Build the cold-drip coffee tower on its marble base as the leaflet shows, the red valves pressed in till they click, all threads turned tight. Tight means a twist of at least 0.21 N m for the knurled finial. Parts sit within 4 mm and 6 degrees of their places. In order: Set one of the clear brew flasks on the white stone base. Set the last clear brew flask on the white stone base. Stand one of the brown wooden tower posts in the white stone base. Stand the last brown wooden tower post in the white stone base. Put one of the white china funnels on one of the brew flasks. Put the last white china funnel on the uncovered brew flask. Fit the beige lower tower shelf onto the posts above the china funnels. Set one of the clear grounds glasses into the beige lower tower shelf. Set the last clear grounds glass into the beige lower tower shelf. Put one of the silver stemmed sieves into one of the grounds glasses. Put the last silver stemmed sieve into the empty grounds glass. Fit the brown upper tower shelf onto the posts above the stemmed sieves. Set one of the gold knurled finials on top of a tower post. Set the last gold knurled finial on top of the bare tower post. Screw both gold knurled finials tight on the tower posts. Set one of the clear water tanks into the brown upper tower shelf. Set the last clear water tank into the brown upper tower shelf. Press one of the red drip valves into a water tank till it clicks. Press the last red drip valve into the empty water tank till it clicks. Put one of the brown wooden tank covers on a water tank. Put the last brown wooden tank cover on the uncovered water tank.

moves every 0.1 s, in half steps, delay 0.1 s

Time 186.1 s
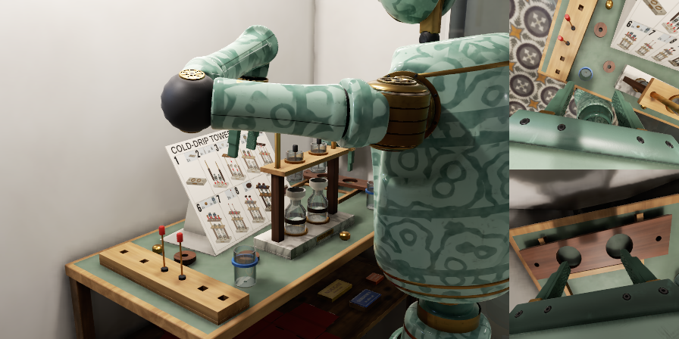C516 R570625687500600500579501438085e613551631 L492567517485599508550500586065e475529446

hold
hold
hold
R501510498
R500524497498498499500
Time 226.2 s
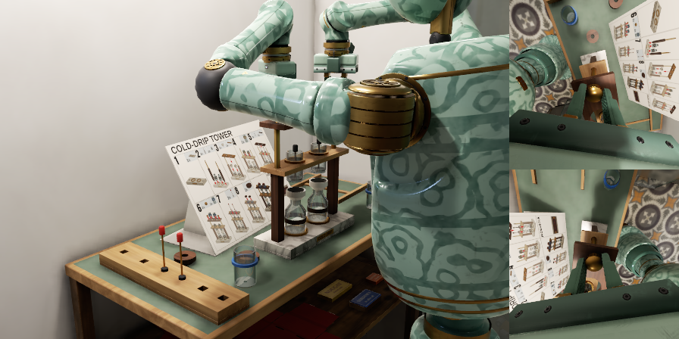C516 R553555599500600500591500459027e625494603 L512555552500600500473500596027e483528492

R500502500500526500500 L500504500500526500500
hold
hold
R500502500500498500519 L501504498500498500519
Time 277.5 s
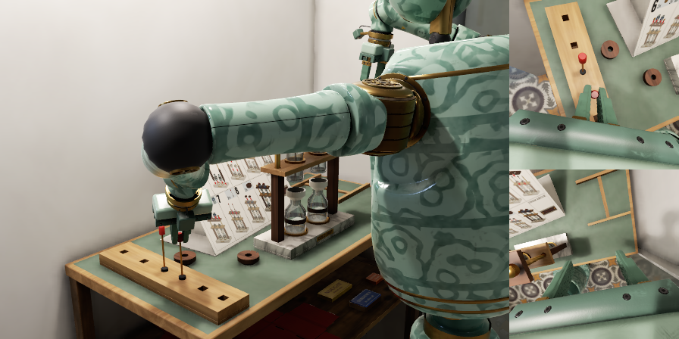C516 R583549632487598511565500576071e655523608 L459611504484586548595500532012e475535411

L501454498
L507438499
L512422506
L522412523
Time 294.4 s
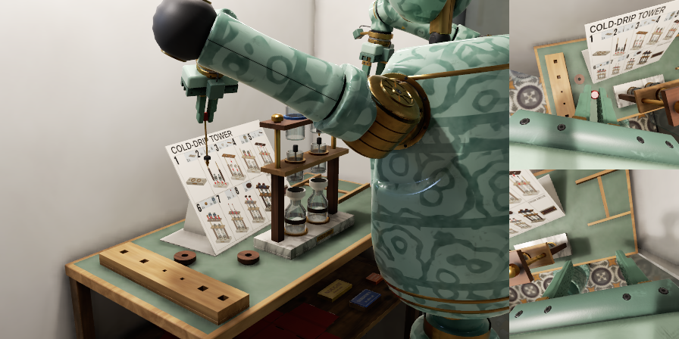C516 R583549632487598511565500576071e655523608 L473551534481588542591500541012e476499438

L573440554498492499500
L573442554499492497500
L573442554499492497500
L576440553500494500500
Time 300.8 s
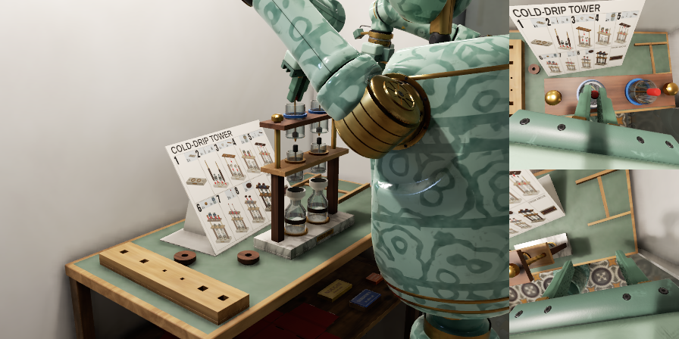C516 R583549632487598511565500576071e655523608 L523548567473588540583500556012e503483484

L501508498
L500508500
L500510500
hold
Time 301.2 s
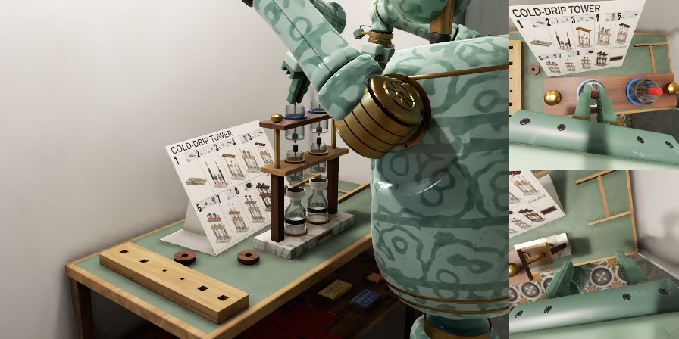C516 R583549631487598511565500576071e655523608 L523548567472587541583500556012e502483484

hold
L501510498496500498517
hold
L500508500
hold
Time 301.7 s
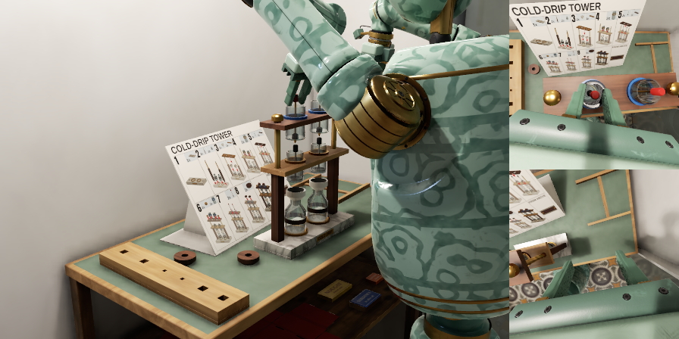C516 R583549632487598511565500576071e655523608 L523550567472588540583501556029e502483484

L501494498
L501484498
L501464498
L502442496
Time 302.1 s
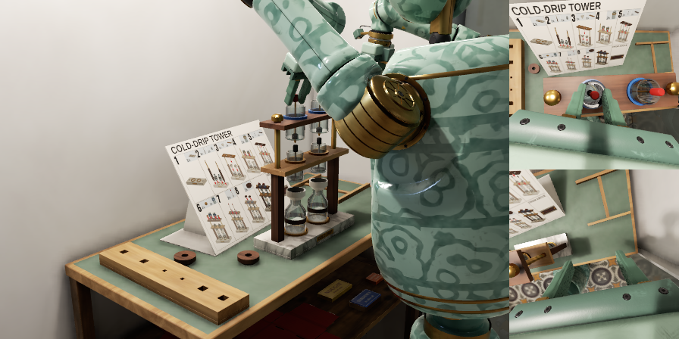C516 R583549632487598511565500576071e655523608 L523548567473588539583501556029e503483484

L506450476497500496500
L512486443489500492500
L513528419483500489500
L512558416481498488500
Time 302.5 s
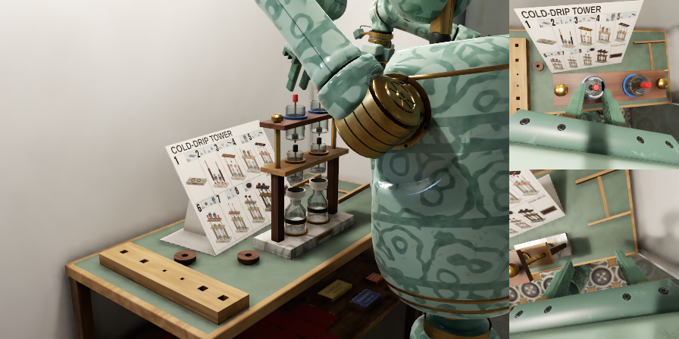C516 R583549632487598511565500576071e655523608 L525541561475590537583500556029e502479479

L512576421483498489540
L512584425483500489540
L511586427483500489536
L508588429485500490500
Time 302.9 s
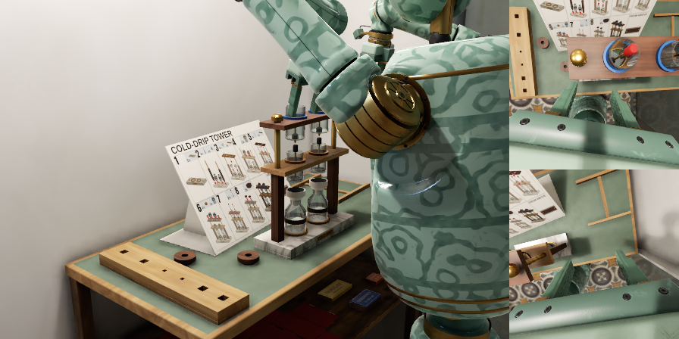C516 R583549632487598511565500576071e655523608 L527555545482595526583500556069e497481473

L504588432487500491500
L500588435487500491500
L494588438487500491500
L486590445490500493500
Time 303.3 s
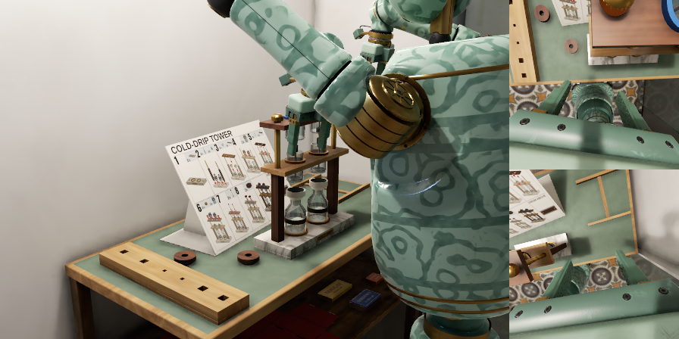C516 R583549632487598511565500576071e655523608 L528573531489598516583500556076e490488473

L476592456494500495500
L465592468
L448584487502500501500
L432572510508500506500
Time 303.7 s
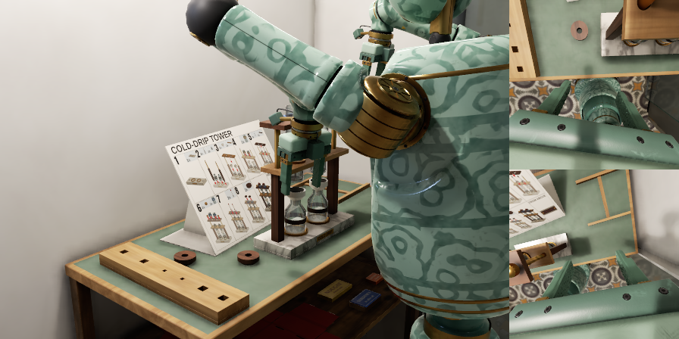C516 R583549632487598511565500576071e655523608 L523593521493599511583499556076e482500473

L422558533512500511500
L416546549516500513500
L419546555518500514500
L428558555519500512500e480574499
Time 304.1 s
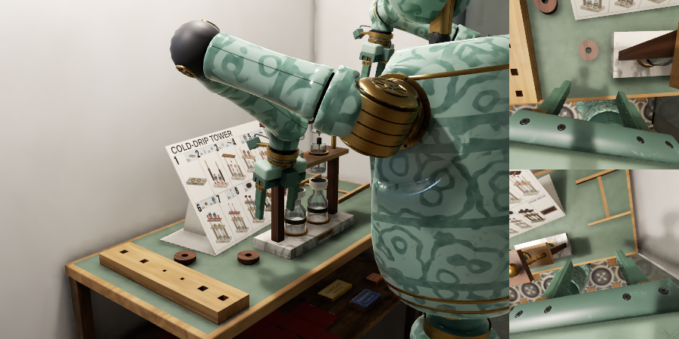C516 R583549632487598511565500576071e655523608 L507606527488597519583500556076e475512470

L445568546513500509500e480588499
L464568531510498507500
L479558518
L492538511
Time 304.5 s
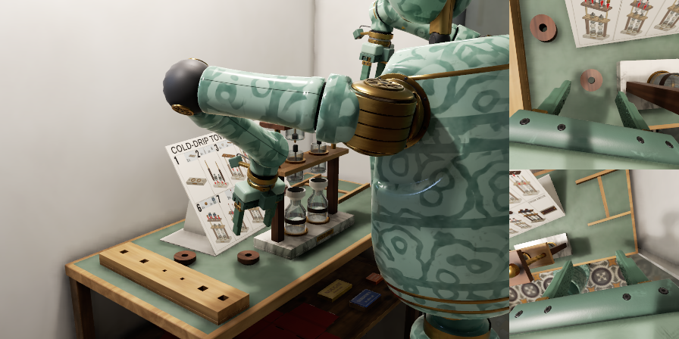C516 R583549632487598511565500576071e655523608 L496620536482595527583500556076e472528471

L499520506
hold
L500500500
hold
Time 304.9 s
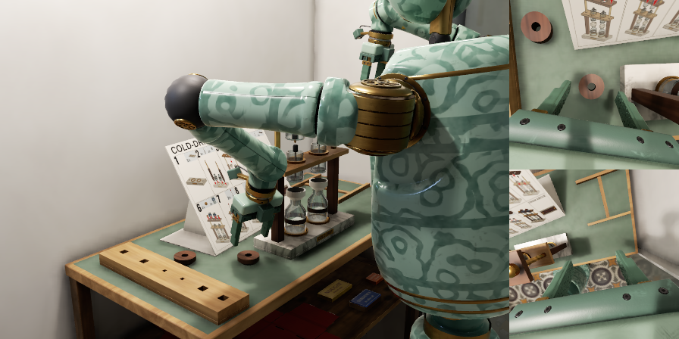C516 R583549632487598511565500576071e655523608 L495626538481594528582500557076e472533472

hold
L497510501
L495522504
L494538503499502502500e499546497
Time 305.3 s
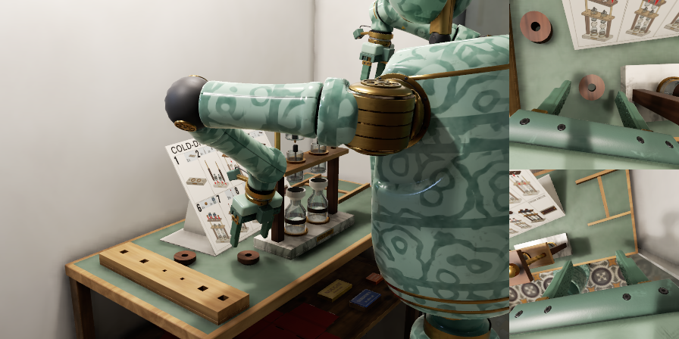C516 R583549632487598511565500576071e655523608 L494628538481594528582500557076e472533472

L495548502e499558493
L496544498
L500530500
L502518501
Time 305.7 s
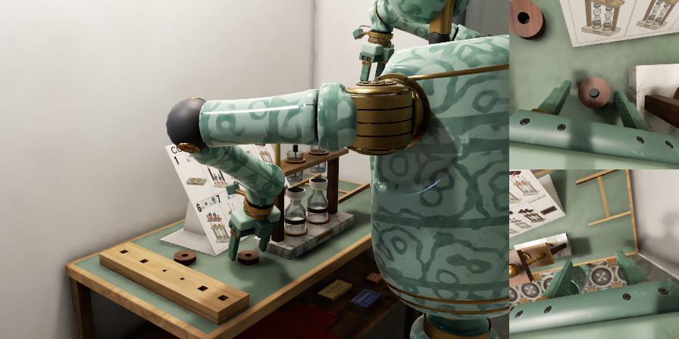C516 R583549632487598511565500576071e655523608 L494637538481594528583500556076e472544472

L500512500
hold
hold
hold
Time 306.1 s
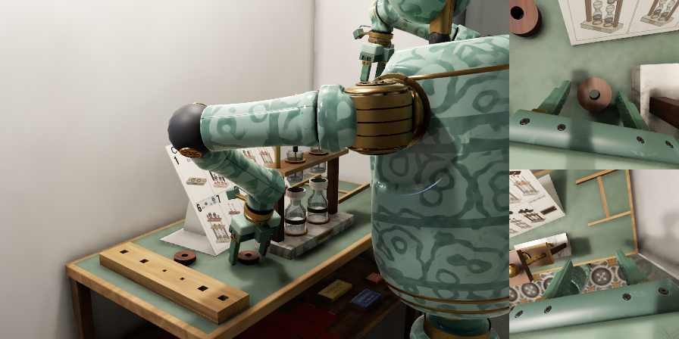C516 R583549632487598511565500576071e655523608 L494639538481594528583500556076e472545472

L501500498500500500460
L501500498500500500460
L500500500500500500460
L500498500500500500490
L500498500500500500490
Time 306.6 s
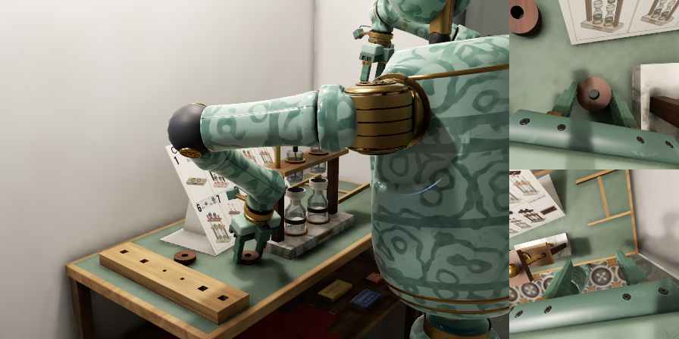C516 R583549632487598511565500576071e655523608 L494639538481594528583500556052e472545472

L501498498500500500490
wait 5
L500490500
L500476500
L503456499
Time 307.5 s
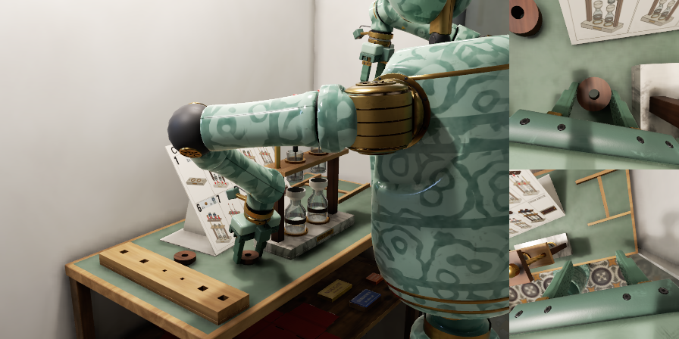C516 R583549632487598511565500576071e655523608 L494638538481594528583500556052e472545472

L504438497
L504416497e496438491
L504400497500498500500e498424487
L505394498e499420481
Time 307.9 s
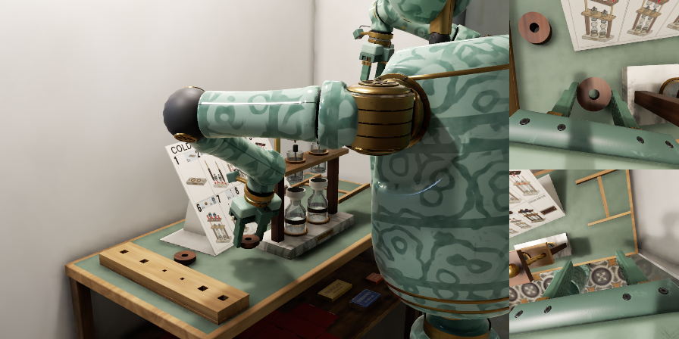C516 R583549632487598511565500576071e655523608 L494625538481594529583500556052e471536470

L504392497500500500500e505420482
L504392497e506422476
L504390497
L505390498
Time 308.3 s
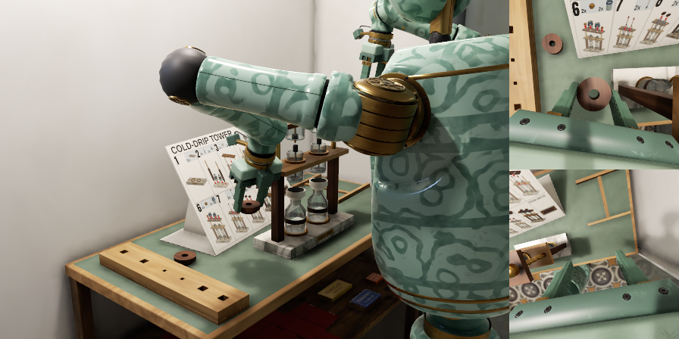C516 R583549632487598511565500576071e655523608 L495603537480594529583500556052e472519465

L505390498
L504390497
L504390500
L507390504500502500500
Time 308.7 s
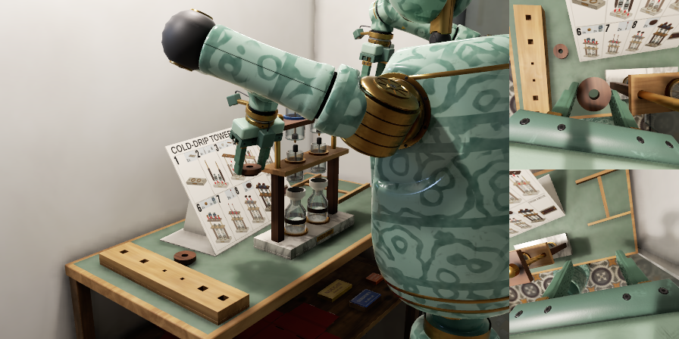C516 R583549632487598511565500576071e655523608 L495580537480594529583500556052e475505460

L514392507
L519394515500504500500
L528396524500508500500
L540406536502512501500
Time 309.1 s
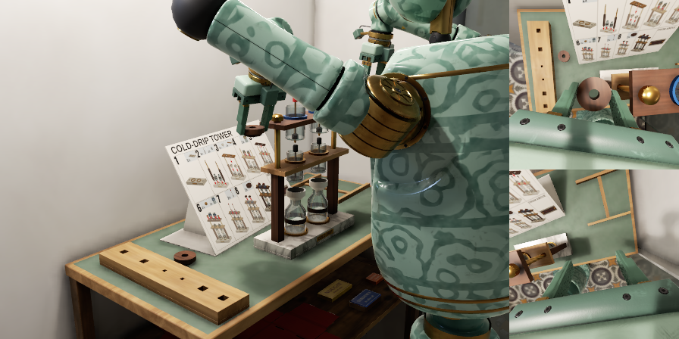C516 R583549632487598511565500576071e655523608 L498558538481594529584500554052e480493456

L549418548502514501500
L561438561502518501500
L569456570502522501500
L573472576504524502500
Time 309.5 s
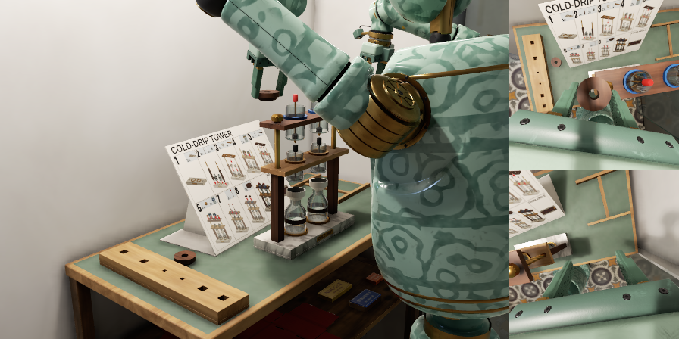C516 R583549632487598511565500576071e655523608 L510539550484594531590501543052e490485468

L574482579504524500500
L576488580504524500500
L573490581504524500500
L571492580503524499500
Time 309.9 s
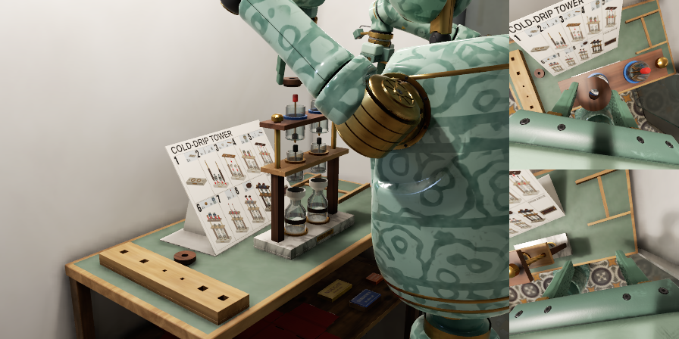C516 R583549632487598511565500576071e655523608 L524536565489593535596501529052e497486481

L566494577502524501500
L552502565500522500500
L535510550498516499500
L521518529498510499500
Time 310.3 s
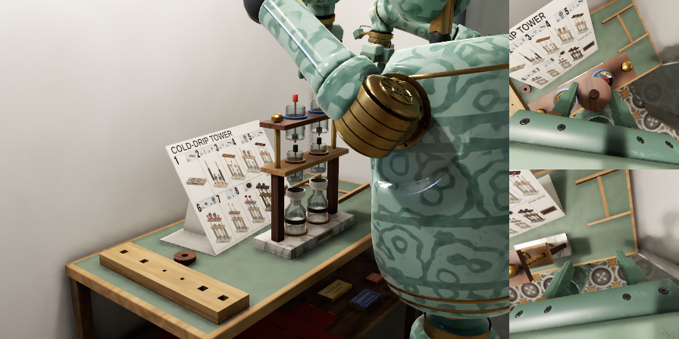C516 R583549632487598511565500576071e655523608 L538535580495593535599500512052e507490496

L513518514
L507510504
hold
L501500498500502500500
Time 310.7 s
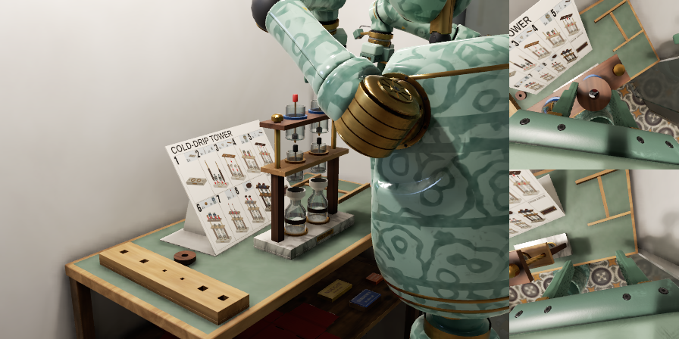C516 R583549632487598511565500576071e655523608 L541538585497594535600500508052e510493501

hold
hold
L503500504
L503504506
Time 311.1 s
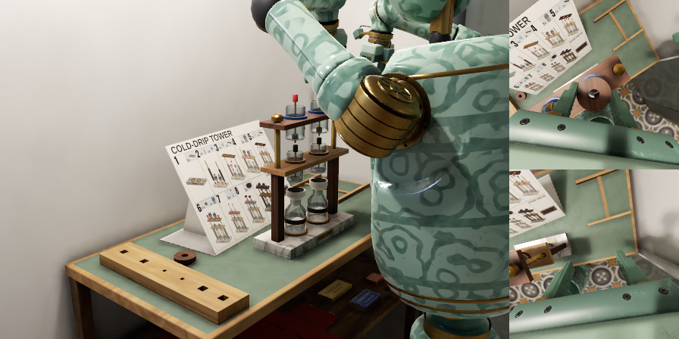C516 R583549632487598511565500576071e655523608 L541538585498594535600500507052e509494501

L504510505
L504514502
L502514501
L500512500
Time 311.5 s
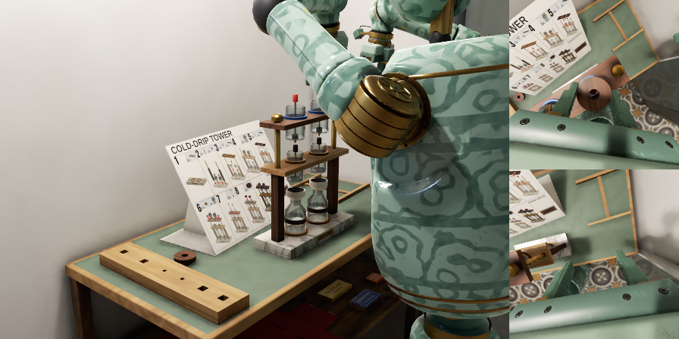C516 R583549632487598511565500576071e655523608 L542540586498594535600500507052e510495502

L501516498
L501520498
L498524499
L498526499e497504501
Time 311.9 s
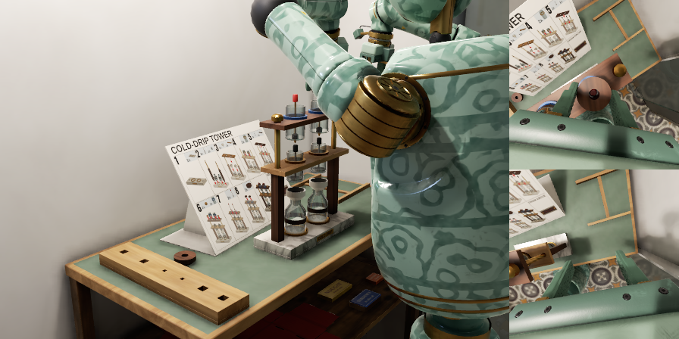C516 R583549632487598511565500576071e655523608 L542544586498594535600500507052e509496502

L501522498
L501514498
L500508500
L500510500
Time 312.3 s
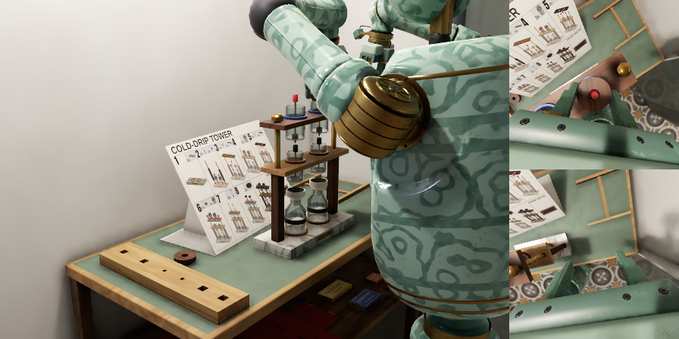C516 R583549632487598511565500576071e655523608 L542549586498594535600500507052e508497502

L501510498
L501508498
hold
L500502500
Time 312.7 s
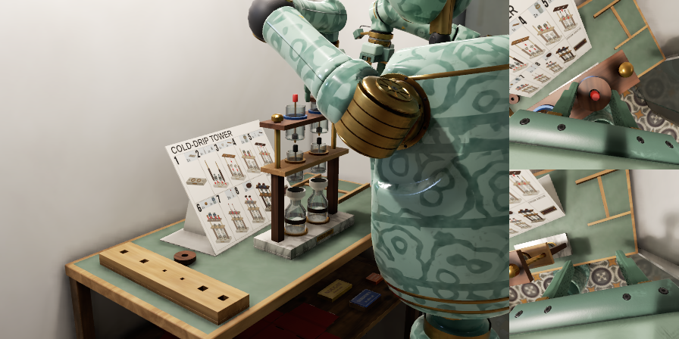C516 R583549632487598511565500576071e655523608 L542551586498594535600500507052e508498503

hold
hold
L500502500500500500521
hold
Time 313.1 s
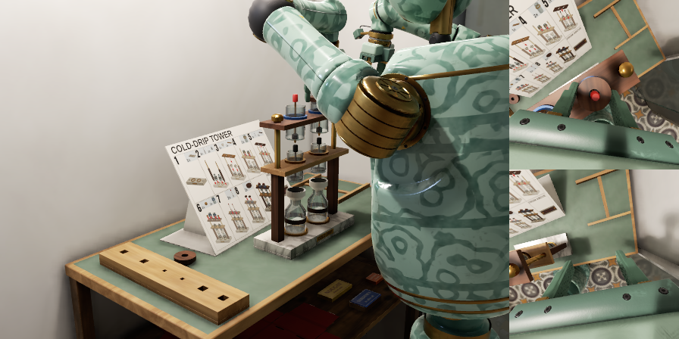C516 R583549632487598511565500576071e655523608 L542551586498594535600500507052e508498503

hold
hold
L501496498
L501488498
L501474498
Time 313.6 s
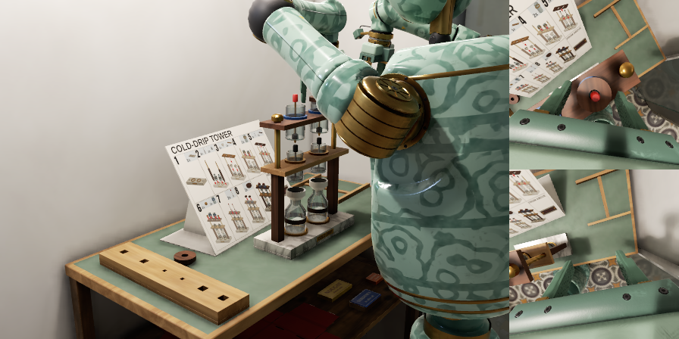C516 R583549632487598511565500576071e655523608 L542551586498594535600500507073e508498503

L499452497
L494434495
L468436488500504500500
L441452483500508500503
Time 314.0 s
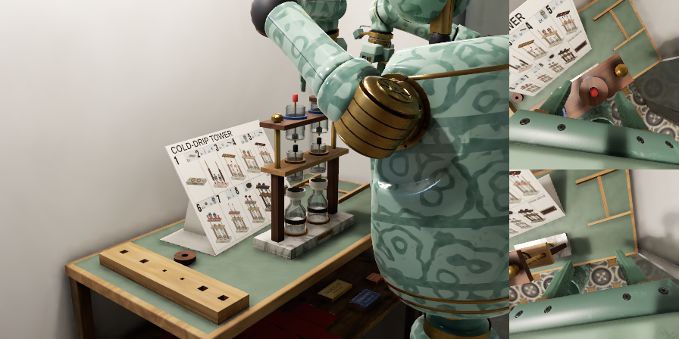C516 R583549632487598511565500576071e655523608 L541542586498594535600500507073e509495502

L418490480497512501500
L411526481497514501500
L411550481499514502500
L415558478499514502500
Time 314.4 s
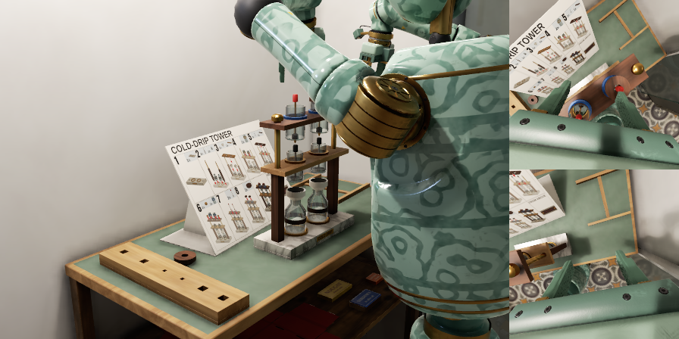C516 R583549632487598511565500576071e655523608 L526539582500594534600500499076e500497496

L416560474497514501500
L416560472498514499500
L417560468500514500500
L417560464499514502500e453544453
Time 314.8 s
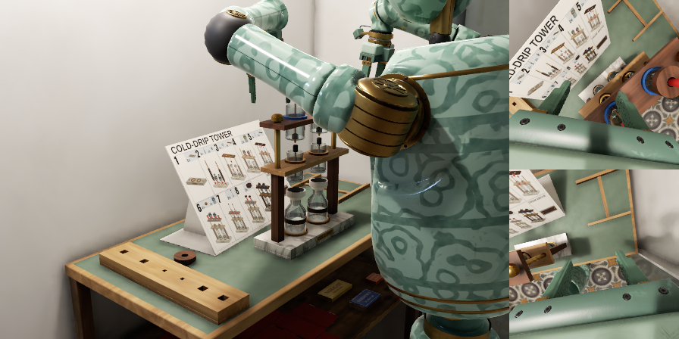C516 R583549632487598511565500576071e655523608 L508551577504594533599500488076e487508489

L420560458499514502500
L423558453500514500500
L425558449500514500500
L427558446499514502500
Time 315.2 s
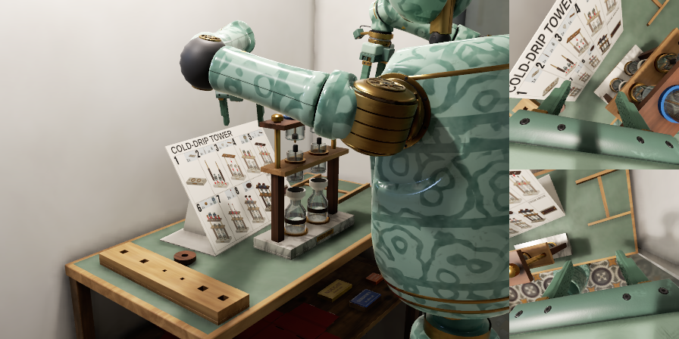C516 R583549632487598511565500576071e655523608 L491564569508594533597500477076e477518479

L429558441499512502500
L433556438500512500500
L436558437502512501500
L440564437502512501500
